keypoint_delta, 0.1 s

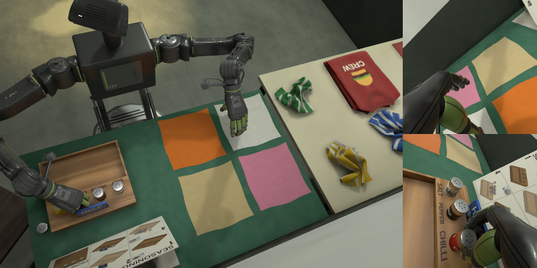R -329 1134 259, 0 100 -1, 97 -1 -23, 30, tips 13 23 124, 24 68 125, 6 67 124, -10 43 56, -22 42 51. L 220 1010 557, 0 100 0, -38 0 93, 96, tips 15 12 123, 21 -106 124, 4 -106 125, -13 -107 122, -28 -104 102. Base. Camera 1216, 10 89 44, 99 -11 0

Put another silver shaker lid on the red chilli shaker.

R500515500511499500482501507t505535487i498482495m500486495r500500500l501499501 L500500499500500500500501500 B500500500
